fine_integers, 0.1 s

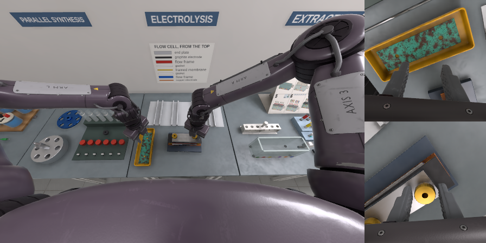R 415 -67 943, 0 0 -100, -53 -85 0, 37. L 400 209 970, 0 0 -100, 89 -46 0, 46. Base. Head 0 57. Camera 126 2 1546, 54 0 -84, 0 -100 0
41540,-6715,94319,30166,-8658,-33,3733,40006,20859,97012,26842,16303,-36,4632,0,0,0,14,9994

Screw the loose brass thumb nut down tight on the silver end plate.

41457,-6739,94356,30157,-8655,-47,33,40026,20830,97018,26844,16306,-32,4632,-4,7,0,24,9970
